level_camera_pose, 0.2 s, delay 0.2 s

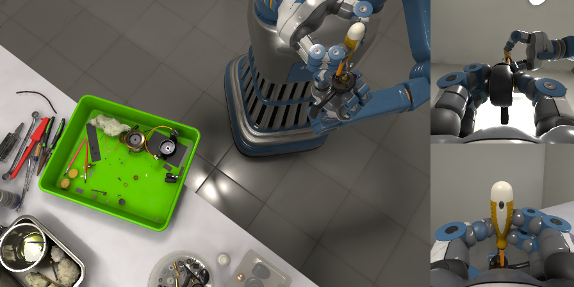R 194 427 290, 68 0 -74, -71 24 -66, 14, tips 0 -19 107, 16 19 109, -15 16 109. L 238 574 301, -15 -98 -10, -69 3 72, 22, tips 0 23 115, 15 -22 117, -15 -22 117. Camera 901, 0 95 31, 100 0 0
R548607323568500426429524434014t500500500i500500500m500500500 L560643325485402490431503572022t500500500i500500500m500500500

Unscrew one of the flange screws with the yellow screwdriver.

R548607322568500426429524434000t500510493i499489494m500493496 L560643325485402490431503572007t500485491i489513493m513514492
